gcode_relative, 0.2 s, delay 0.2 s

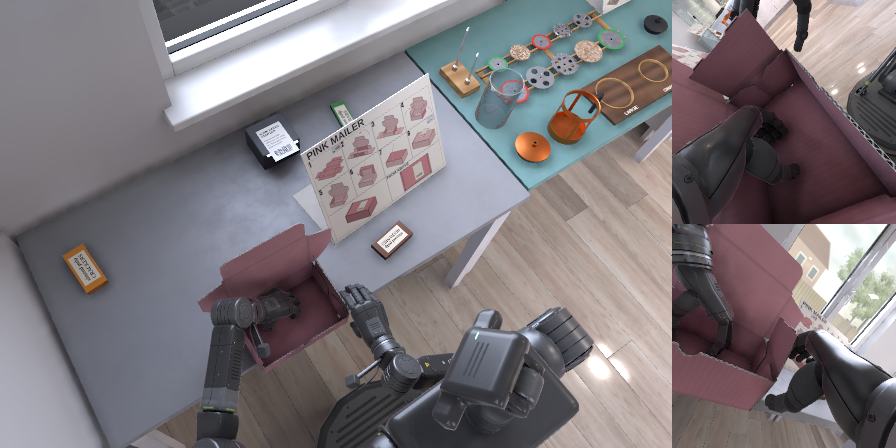R 349 -8 92, 61 -6 -79, 77 -16 61, 70, tips 16 4 124, 21 89 125, 4 89 125, -12 90 121, -27 90 109. L 437 136 18, 0 0 -100, 2 100 0, 51, tips 15 -14 125, 21 -80 125, 4 -79 125, -13 -80 121, -27 -82 109. Base. Camera 42 315 1428, 34 -29 -89, -56 -83 5

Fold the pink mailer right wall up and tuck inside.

T1 G91 G1 X7.6 Y4.1 Z-1.4 A0.1 B2.5 C6.5 S69.5
T2 G91 G1 X0.2 Y-0.7 Z0.0 A0.0 B0.0 C0.0 S49.4
T2 M100 (index) 0.0 1.3 -0.1
